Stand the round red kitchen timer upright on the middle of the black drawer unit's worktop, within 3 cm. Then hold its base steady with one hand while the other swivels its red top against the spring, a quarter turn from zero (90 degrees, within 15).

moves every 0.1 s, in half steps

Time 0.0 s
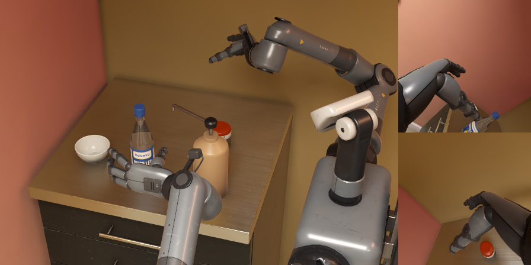C536 R519722651422546543549502587096t517487622i529606624m506607625r482607621e621737629 L466731546479516596598504521096t517513622i529394624m506393625r482393621e489753423

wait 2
Rr501490501
Rr504458495
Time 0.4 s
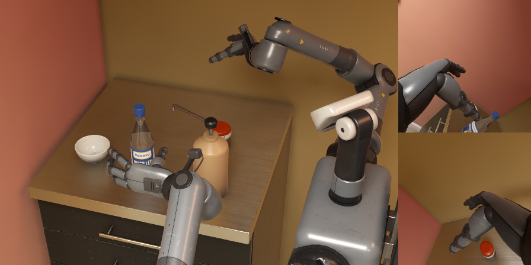C536 R519722651422546543549502587096t517487622i529606624m506607625r482605621e621737629 L466731546479516596598504521096t517513622i529394624m506393625r482393621e489753423

Rr505437468
Rr504447448
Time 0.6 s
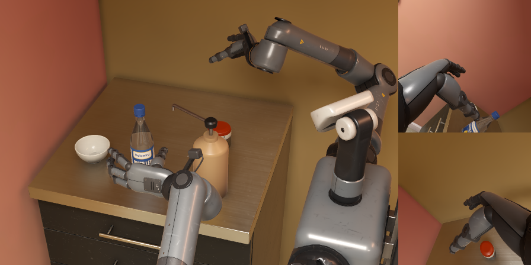C536 R519722651422546543549502587096t517487622i529606624m506607625r486565615e621737629 L466731546479516596598504521096t517513622i529394624m506393625r482393621e489753423

Rr501475453
hold
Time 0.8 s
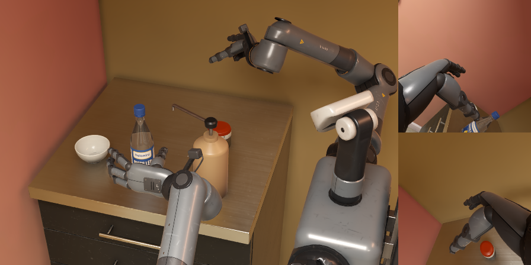C536 R519722651422546543549502587096t517487622i529606624m506607625r487540575e621737629 L466731546479516596598504521096t517513622i529394624m506393625r482393621e489753423

Rr500500492
R500500500r500500497
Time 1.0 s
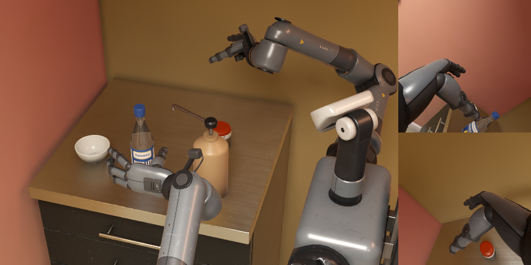C536 R519722651422546543549502587096t517487622i529606624m506607625r487540568e621737629 L466731546479516596598504521096t517513622i529394624m506393625r482393621e489753423

R505506504501496498500t500501500i500499500m500499500
R513516510499492496500t500512503i500494502m500494501r500500498
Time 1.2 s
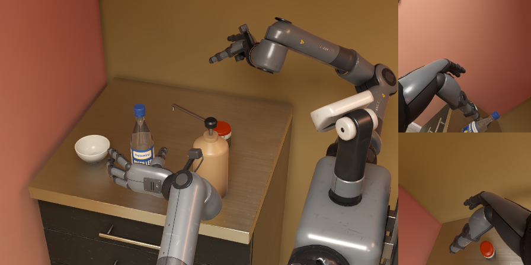C536 R519722651422546542548502588096t517487622i529606624m506607625r487540567e622738629 L466731546479516596598504521096t517513622i529394624m506393625r482393621e489753423

R524532516499486491500t500503501i500498501m500497500r500500499
R529550522497482489500i500499501m500498500r500500501
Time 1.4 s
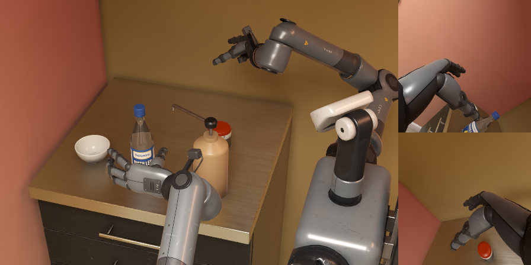C536 R522725653421549538544501590093t517493624i529603625m506603625r487540566e625743628 L466731546479516596598504521096t517513622i529394624m506393625r482393621e489753423

R530570524497478489500t500497499r500500501
R530586524498476487500
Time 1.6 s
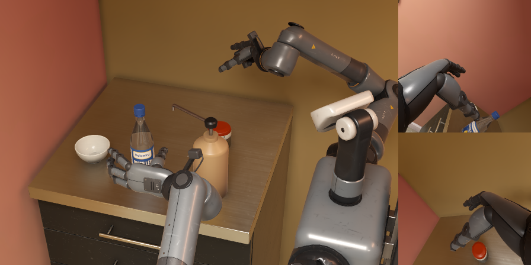C536 R525733655421553531537500593095t517491623i529603625m506603625r487540567e631751625 L466731546479516596598504521096t517513622i529394624m506393625r482393621e489753423

R527594521498476487500
R523598520498478487500e553552450
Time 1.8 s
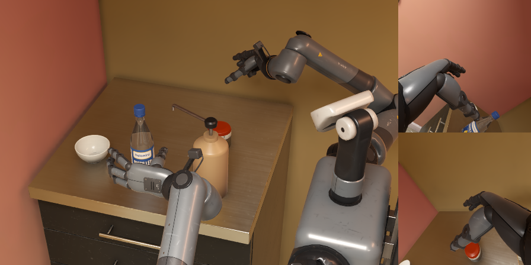C536 R528743658421557524528498596096t517491623i529603624m506603625r487540567e637759620 L466731546479516596598504521096t517513622i529394624m506393625r482393621e489753423

R517600520496478486500
R514600517496476486500
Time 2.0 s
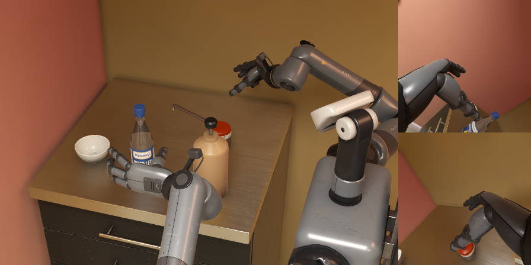C536 R530754660423561517520498598096t517491623i529603624m506603625r487540567e642763615 L466731546479516596598504521096t517513622i529394624m506393625r482393621e489753423

R508596515498476487500
R504588514498478487500
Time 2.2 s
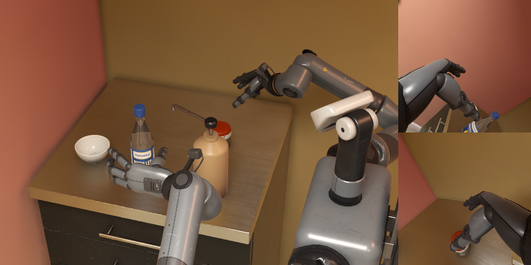C536 R531765661425565509510498599096t517491623i529603624m506603625r487540567e646766611 L466731546479516596598504521096t517513622i529394624m506393625r482393621e489753423

R499574510497480489500
R496558507497482489500e497524495
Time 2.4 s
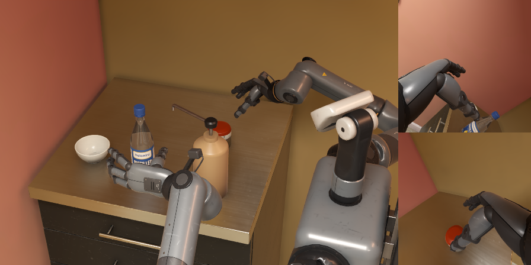C536 R531774662428569503503499600096t517491623i529603624m506603625r487540567e647767609 L466731546479516596598504521096t517513622i529394624m506393625r482393621e489753423

R492544504499484491500e489526501
R489530503498488493500e492510506
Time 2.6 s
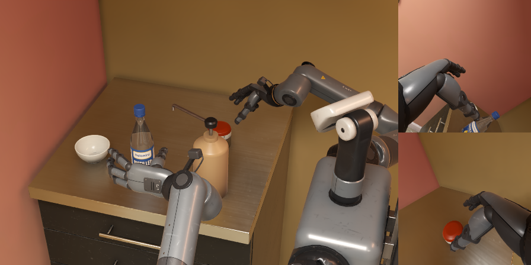C536 R530778662430571499498499600096t517491623i529603624m506603625r487540567e646770609 L466731546479516596598504521096t517513622i529394624m506393625r482393621e489753423

R494516500500492494500
R498504499
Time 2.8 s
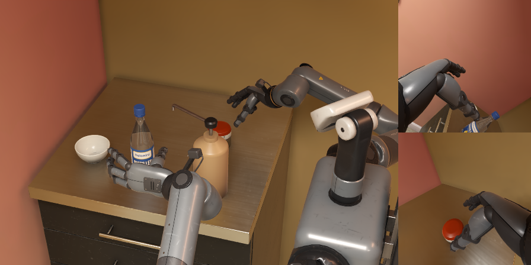C536 R529781663432573495494500600096t517491623i529603624m506603625r487540567e645770610 L466731546478516596598504521096t517513622i529394624m506393625r482393621e489753423

hold
hold
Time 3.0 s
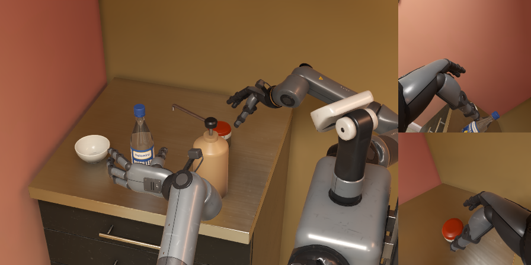C536 R529781662432573495493500600096t517491623i529603624m506603625r487540567e645770610 L466731546479516596598504521096t517513622i529394624m506393625r482393621e489753423

R498502499
R491518501
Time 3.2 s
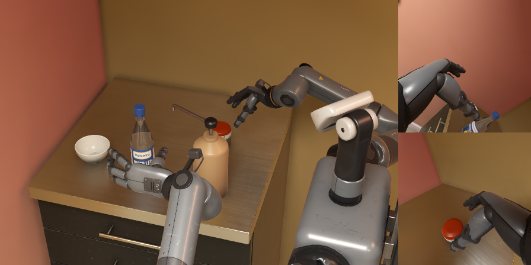C536 R529781662432573495493500600096t517491623i529603624m506603625r487540567e645770610 L466731546479516596598504521096t517513622i529394624m506393625r482393621e489753423

R483534501
R474546502
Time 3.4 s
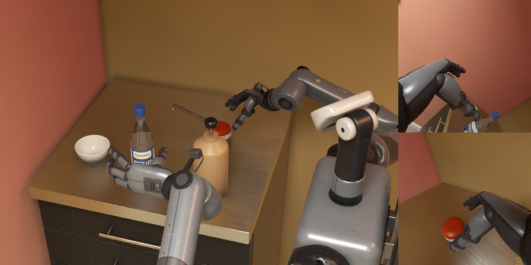C536 R527785663432573495493500600096t517491623i529603624m506603625r487540567e644770611 L466731546479516596598504521096t517513622i529394624m506393625r482393621e489753423

R470556503t500506501i500496500m500498500
R470558501t500507501i499494500m500496500
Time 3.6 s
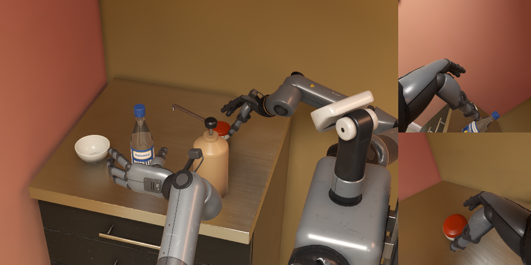C536 R524791663432573495493500600094t517492623i529602625m506603625r487540567e642771612 L466731546479516596598504521096t517513622i529394624m506393625r482393621e489753423

R473552500m500496500
R477544499t500503500i500497500m500496500
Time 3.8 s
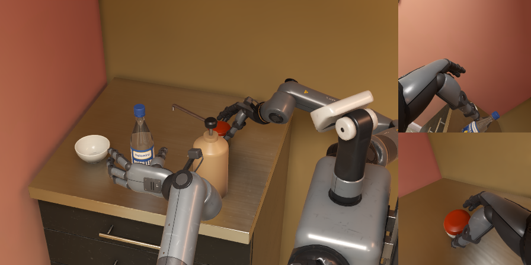C536 R521797663432573495493500600085t517497624i528597625m506600625r487540567e640772614 L466731546479516596598504521096t517513622i529394624m506393625r482393621e489753423

R481536500m500495500
R484526499t500506501i500496501m500497500r500500499
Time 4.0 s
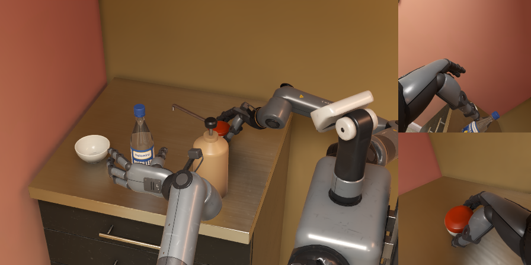C536 R519801663432573495493500600083t517498624i528596625m506598625r487540567e639774615 L466731546479516596598504521096t517513622i529394624m506393625r482393621e489753423

R488518498t499500500i500499500m500498500r500500499
Rt500499500r500500499
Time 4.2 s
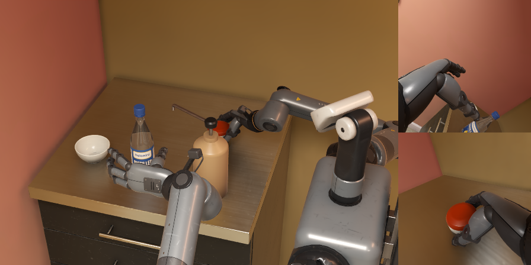C536 R517803663432573495493499600078t517500624i528594625m506596625r487540566e637774615 L466731546479516596598504521096t517513622i529394624m506393625r482393621e489753423

R500504500r500500501
Rr500500501
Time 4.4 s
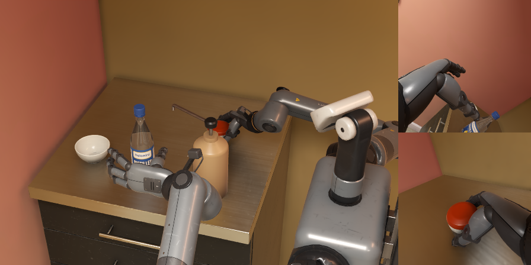C536 R517804663432573495493499600081t517498624i528595625m506596625r487540566e637774615 L466731546479516596598504521096t517513622i529394624m506393625r482393621e489753423

Rt500504500i500495500m500495500
R500498500
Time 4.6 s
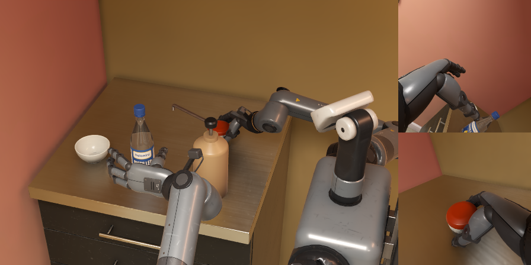C536 R517804663432573495493499600080t517499624i528594625m506595625r487540567e637774615 L466731546479516596598504521096t517513622i529394624m506393625r482393621e489753423

Rt500504500i500495500m500495500
Rt500504500i500495500m500495500
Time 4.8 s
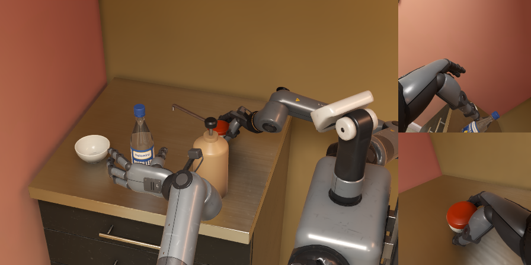C536 R517803663432573495493499600073t517502624i528590625m506591625r487540567e637774615 L466731546479516596598504521096t517513622i529394624m506393625r482393621e489753423

Rt500504500i500495500m500495500
Rt500504500i500495500m500495500
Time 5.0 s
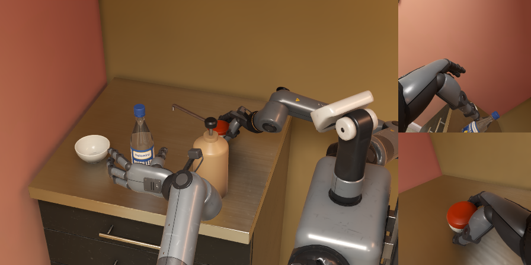C536 R517803663432573495493499600069t517503624i527587625m506589625r487540567e637774615 L466731546479516596598504521096t517513622i529394624m506393625r482393621e489753423

Ri500498500m500498499
Rt501515500i500494500m500494499r500500497
Rt501525499i499489500m500490499
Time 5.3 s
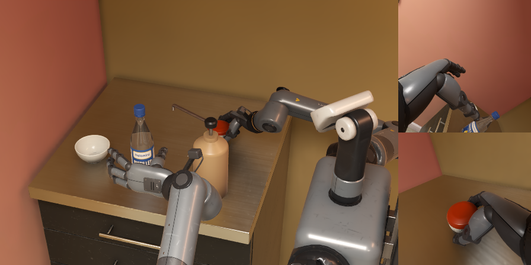C536 R517803663432573495493499600068t517504624i527587625m506588624r487540567e637774615 L466731546479516596598504521096t517513622i529394624m506393625r482393621e489753423

Rt502528498i499487500m500488499r500500497
R500496500t502528497i499485499m500485498r500500497
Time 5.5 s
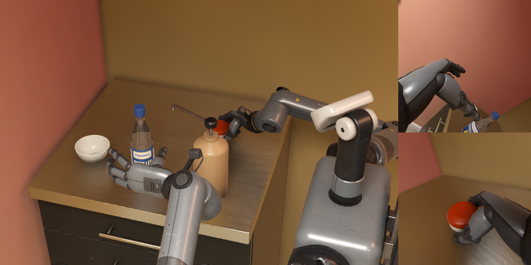C536 R517803663432573495493499600065t516506624i527586625m506589625r487540564e637774615 L466731546479516596598504521096t517513622i529394624m506393625r482393621e489753423

R500488500r500500497
R496478501r500500497
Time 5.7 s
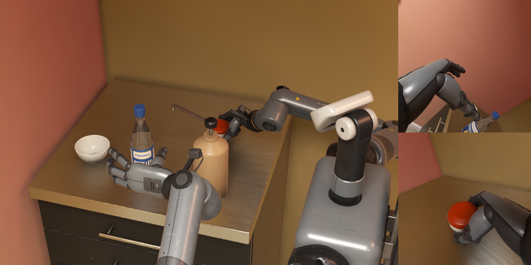C536 R517802663432573495493500600065t516506624i527586625m506588625r487540562e637774616 L466731546479516596598504521096t517513622i529394624m506393625r482393621e489753423

R489470501500498500500r500500497
R483466501500496500500
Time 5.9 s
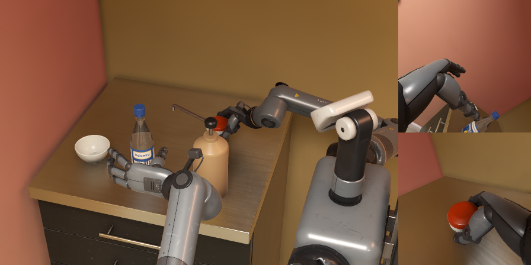C536 R515799663432573495492500600065t516506624i527586625m506588625r487540560e636773617 L466731546479516596598504521096t517513622i529394624m506393625r482393621e489753423

R478468504500494500500r500501497
R480478504
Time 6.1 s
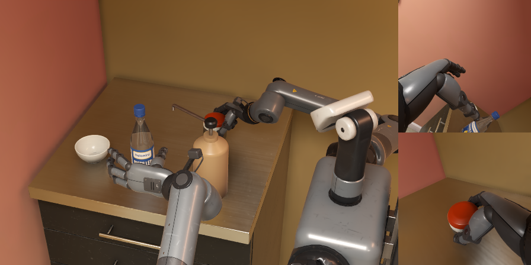C536 R513796664433574493490500599065t516506624i527586625m506588625r487541558e635772619 L466731546479516596598504521096t517513622i529394624m506393625r482393621e489753423

R489490501500498500500
Rr500501499
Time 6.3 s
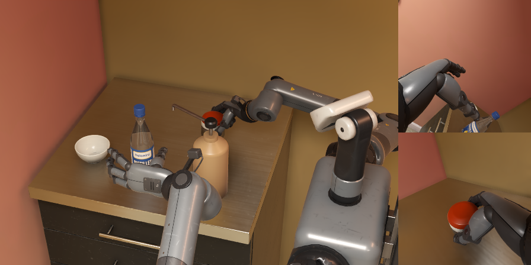C536 R512795664433574493489500599065t516506624i527586625m506588625r487541558e633771620 L466731546479516596598504521096t517513622i529394624m506393625r482393621e489753423

hold
hold
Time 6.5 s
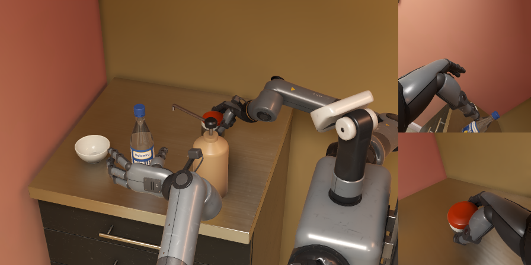C536 R512795664433573493489500599065t516506624i527586625m506588625r487542557e633771620 L466731546479516596598504521096t517513622i529394624m506393625r482393621e489753423

hold
R478492504500494500500
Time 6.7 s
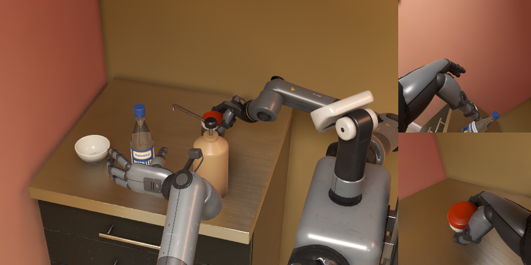C536 R512795664433573493489500599065t516506624i527586625m506588625r487542557e633771620 L466731546479516596598504521096t517513622i529394624m506393625r482393621e489753423

R452486506500486500500
R430488510500480500500
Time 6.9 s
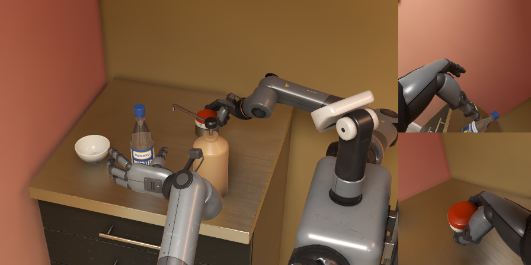C536 R505794664433574488482500598065t516506624i527586625m506588625r487542557e630769623 L466731546478516596598504521096t517513622i529394624m506393625r482393621e489753423

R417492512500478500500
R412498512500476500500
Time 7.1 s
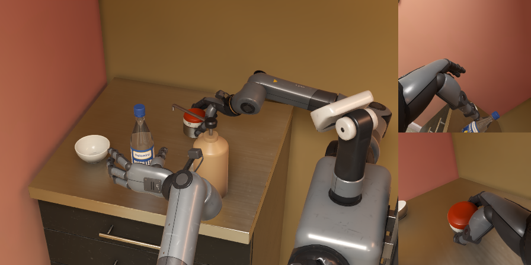C536 R496793665435574482474500596065t516506624i527586625m506588625r487542557e622766628 L466731546478516596598504521096t517513622i529394624m506393625r482393621e489753423

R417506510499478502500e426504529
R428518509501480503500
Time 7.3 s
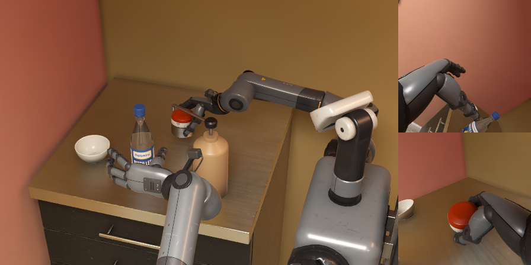C536 R487794666436573477466500594065t516506624i527586625m506588625r487542557e614766631 L466731546478516596598504521096t517513622i529394624m506393625r482393621e489753423

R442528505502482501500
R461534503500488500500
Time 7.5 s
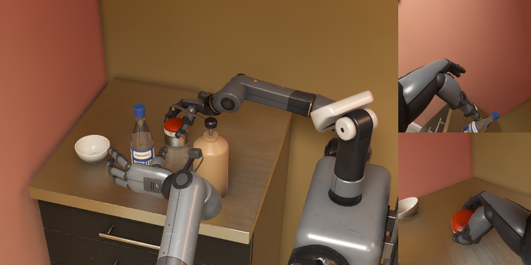C536 R481797667438574473460500592063t519506624i527584625m506587625r486542557e608769632 L466731546478516596598504521096t517513622i529394624m506393625r482393621e489753423

R479540500500494500500t501521499i499492500m500489499
R492538500t499507500i500497500m500496500
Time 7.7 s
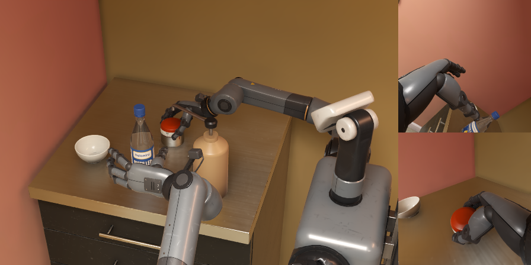C536 R479799667437573473459498591063t520506624i527584625m506587624r486542557e605771632 L466731546479516596598504521096t517513622i529394624m506393625r482393621e489753423

R500542500t498500500i500501500m500501500
R500542500t497499500m500501500
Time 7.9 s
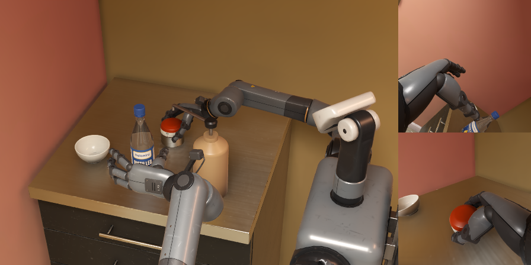C536 R480802667438573473459499591066t520504624i527585625m506589625r487542557e605772632 L466731546478516596598504521096t517513622i529394624m506393625r482393621e489753423

Rt497498500i500501500m500502500
Rt498499500i500502500m500502500
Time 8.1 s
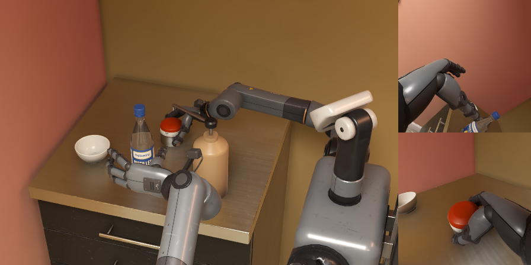C536 R479804667438573472459500591069t519503624i527586625m506590625r487542557e605773632 L466731547479516596598504521096t517513622i529394624m506393625r482393621e489753423

Rt499496500i501507500m500506500r500500502
Rt499489500i501513500m500510500r500497504
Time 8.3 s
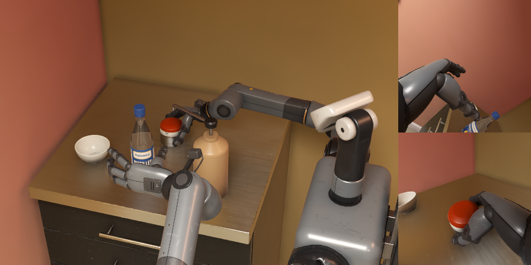C536 R479804667438574472459500591071t518502624i527588625m506591625r487542557e605773632 L466731546479516596598504521096t517513622i529394624m506393625r482393621e489753423

Rt499489499i501514500m500512500r500498507
Rt499493499i501509500m500507500r500499506
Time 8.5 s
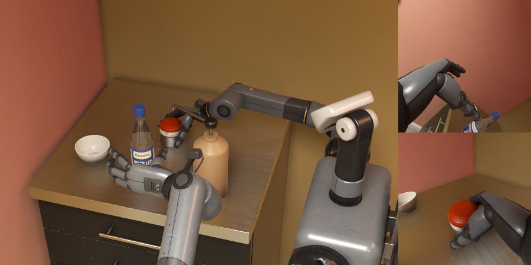C536 R480804667438574472459500591092t517493623i529601625m506601625r487540562e605773632 L466731546479516596598504521096t517513622i529394624m506393625r482393621e489753423

Rm500503500r500500505
R500498500501502498500r500500503
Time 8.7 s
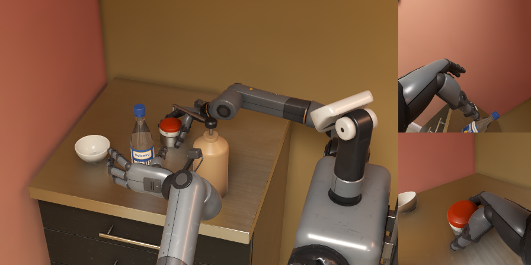C536 R479804667438574472459500591094t517492623i529602625m506602625r487540565e605773632 L466731546479516596598504521096t517513622i529394624m506393625r482393621e489753423

R501494498502506492500r500500502
R499488497505512485500
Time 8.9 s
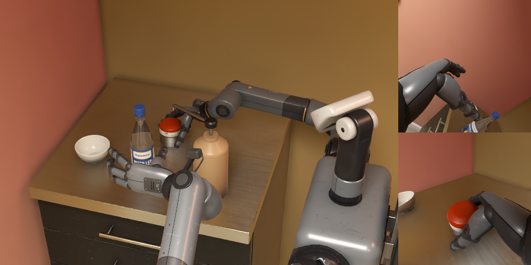C536 R480804667439575474461500592094t517491623i529602625m506602625r487540566e604772632 L466731546479516596598504521096t517513622i529394624m506393625r482393621e489753423

R497486497508514480500
R497486497510516474500
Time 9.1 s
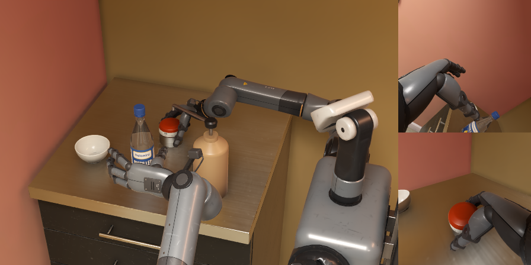C536 R479802667445582481467500594094t517491623i529602625m506602625r487540566e602768634 L466731546478516596598504521096t517513622i529394624m506393625r482393621e489753423

R497484497509514471500
R496482499510512469500
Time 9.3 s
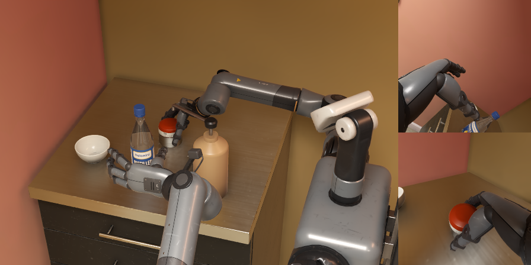C536 R479801667451586485471500596094t517491623i529602625m506602625r487540566e598765635 L466731546478516596598504521096t517513622i529394624m506393625r482393621e489753423

R496482501511508466500
R496484501511502466500
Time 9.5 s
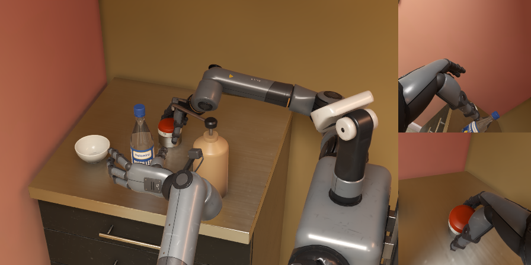C536 R479799667465593491475500597094t517491623i529602625m506602625r487540566e593763636 L466731546478516596598504521096t517513622i529394624m506393625r482393621e489753423

R494486500508494467500
R494488498508490469500
